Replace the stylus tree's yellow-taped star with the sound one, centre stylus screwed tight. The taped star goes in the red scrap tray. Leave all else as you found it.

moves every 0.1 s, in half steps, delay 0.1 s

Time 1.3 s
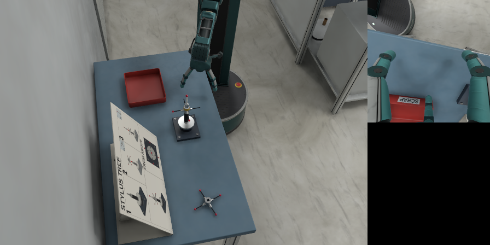C554 R521798527500600500487500401148t500416653i573542653m427542653e532715569

hold
R494498499t500506500i495497500m505497500
R482498498498500500500t500512500i490494500m510494500
R460494498496500498500t500511500i490494500m510494500
R437492499492500499500t500509500i491495500m509495500
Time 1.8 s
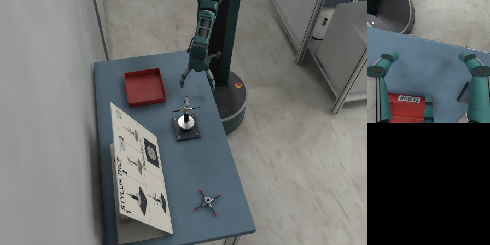C554 R517797527500600499487499401130t500427653i564537653m437537653e530715569

R416486501490500499500t500506500i491495500m509495500
R404484507490500499500t500505500i491495500m509495500
R397482512490500499500t500505500i491495500m509495500
R397480515490498501500t500507500i491495500m509495500
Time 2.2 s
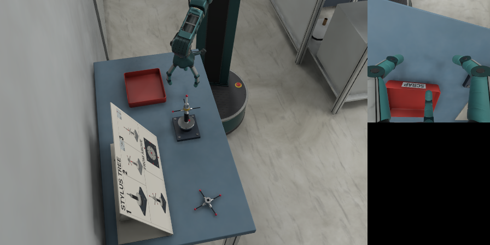C554 R498794527502600491487491401109t500434653i553531653m447531653e520715573

R400480521492498503500t500508500i491495500m509495500
R403478529492496503500t500508500i490494500m510494500
R405476535494496503500t500508500i490494500m510494500
R408476542496494502500t500508500i490494500m510494500
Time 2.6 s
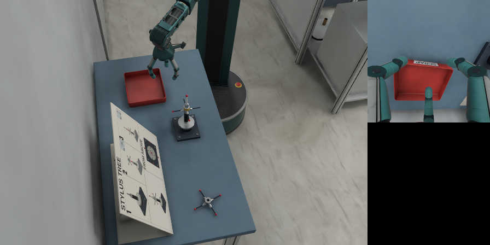C554 R477790533501599486490486402085t500444653i542524653m458524653e510715578

R408472544496494502500t500508500i490494500m510494500
R411472550496494502500t500509500i495497500m505497500
R415470554498492504500t500512500i496498500m504498500
R420470557500490504500t500505499i498499499m502499499
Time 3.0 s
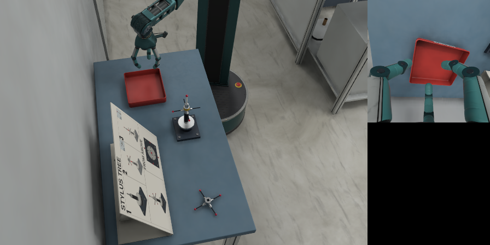C554 R458784543500599483495483402065t500455653i534520653m466519653e501715585

R422468561500488504500t500512497i483490494m517490494
R425466565502488504500t500503500i499500500m501500500
R431464568504486504500t500508499i492496498m508496498
R435460570504484504500t500499501i508504502m492504502
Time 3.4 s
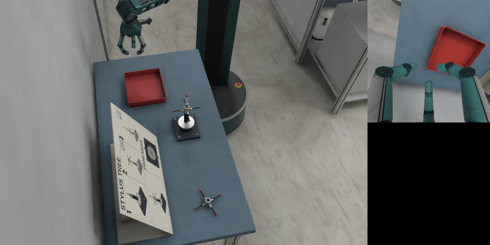C554 R443776557500599484505484401049t500463652i527515651m473515651e494715592

R440456573506480503500
R444452575510478503500t500498501
R454450572512476503500
R463450566514476502500
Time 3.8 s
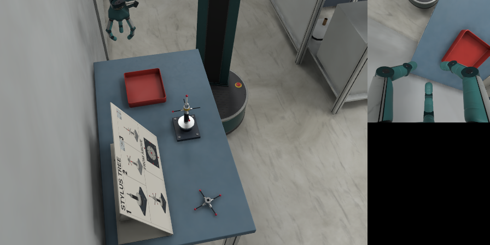C554 R431766573500600490521491403057t500463652i532518652m468518652e489715598

R472456555514478502500
R482462540512480501500
R491474525508484501500
R496484515506490499500
